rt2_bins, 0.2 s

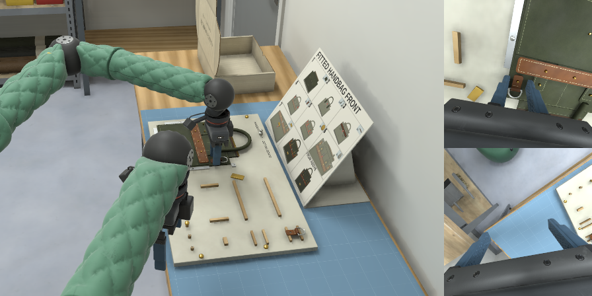R 637 75 247, 0 0 -100, 0 100 0, 110. L 624 653 36, -1 0 -100, -37 93 0, 32. Base. Camera 865 -775 1101, -13 80 -58, 98 18 4

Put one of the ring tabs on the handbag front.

0 128 128 128 128 128 128 0 130 126 143 128 128 128 181 128 128 128
